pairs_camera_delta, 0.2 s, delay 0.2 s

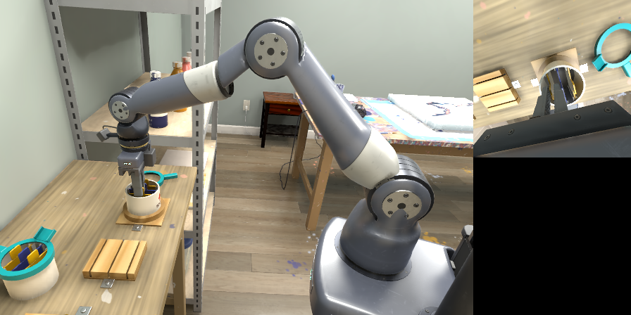R -248 81 769, -6 88 47, 1 -47 88, 10. Camera 536, 6 -88 -47

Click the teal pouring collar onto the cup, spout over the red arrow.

position x=+0 y=-51 z=-1 rotation rx=-0.1 ry=+2.6 rz=+1.4 grip=+40
